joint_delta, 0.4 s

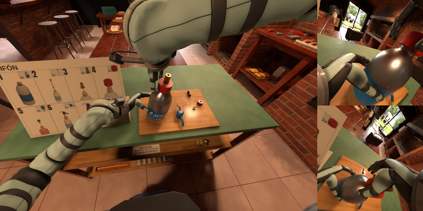R joints 143 49 -102 111 121 -97 138, 498 -54 234, -1 0 -100, 93 -36 -1, 57, tips 13 5 104, 20 73 105, 5 74 105. L joints 48 33 -32 114 68 -49 91, 507 -47 123, -18 -94 -30, -98 18 5, 77, tips 5 10 102, 19 -78 106, 4 -81 106. Torso joints 157. Base. Camera 205 -12 464, 64 -12 -76, -14 -99 4

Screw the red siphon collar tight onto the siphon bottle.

R353622654557364652079500t500500500i500500500m500500500 L499499500500498501500485t503471502i498523500m500511500 B500500500
